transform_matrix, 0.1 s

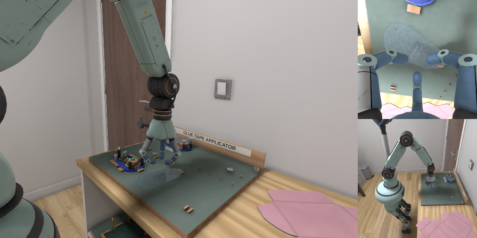R 402 13 74, -1 1 -100, 95 -31 -1, 35, tips 0 -26 132, 22 13 133, -22 13 133. Base. Camera 15 -418 357, 72 66 -23, 68 -73 4
matrix: 0.307 0.952 -0.011 0.402 0.952 -0.307 0.007 0.013 0.003 -0.012 -1.000 0.074; gripper: 0.035; thumb: 0.000 -0.026 0.132; index: 0.022 0.013 0.133; middle: -0.022 0.013 0.133
base: 0.000 0.000 0.000

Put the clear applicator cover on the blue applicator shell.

matrix: 0.348 0.937 -0.010 0.404 0.937 -0.348 -0.001 0.005 -0.004 -0.009 -1.000 0.055; index: 0.022 0.013 0.132; middle: -0.022 0.013 0.132
